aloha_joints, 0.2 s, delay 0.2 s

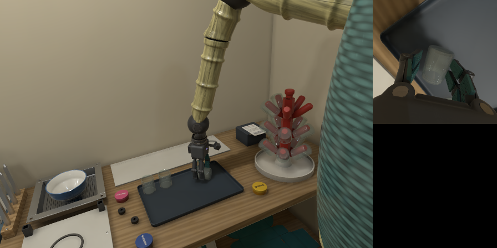R joints 109 3 9 97 -40 -15 13, 713 -164 36, 1 0 -100, -44 90 0, 66. Torso joints 818. Camera 72 430 673, 70 -58 -42, -67 -74 -9
[1.906, 0.048, 0.158, 1.697, -0.692, -0.257, 0.224, 0.59, 0.818]

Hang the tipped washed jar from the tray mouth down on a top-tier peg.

[1.928, -0.077, -0.016, 1.845, -0.668, 0.252, 0.292, 0.59, 0.819]
